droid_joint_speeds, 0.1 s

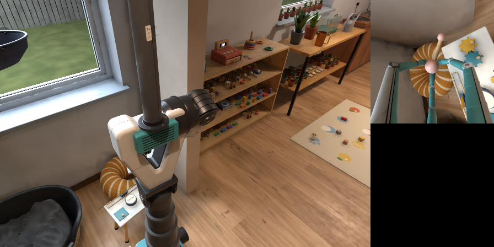R joints 30 -3 -57 23 -21 -45 -68, 623 -172 445, 45 -36 -82, -59 57 -57, 34, tips 0 -24 199, 21 12 199, -20 12 199. Torso joints 361. Base. Camera -498 201 1726, 65 -43 -63, -55 -84 0

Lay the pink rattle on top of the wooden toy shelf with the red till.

[-0.28, 0.31, 0.20, 0.98, -0.01, -0.41, -0.44, 0.89, 0.000, 0.000, 0.000, 0.000, 0.000, 0.000, 0.000, 0.000, 0.000, 0.001, 0.000, 0.000, 0.00]
